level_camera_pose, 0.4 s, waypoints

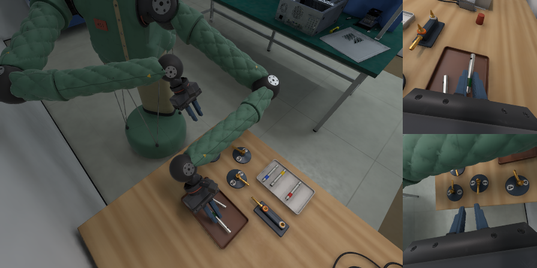R -2 589 494, 44 87 -24, -65 12 -75, 21. L 67 700 144, 53 64 -56, -72 0 -69, 12. Camera 735, 2 82 57, 100 -2 0
R500647373544587476435512425021 L517675286553564444428500431012

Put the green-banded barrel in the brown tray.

R499647373 L517679286553564444428500431000
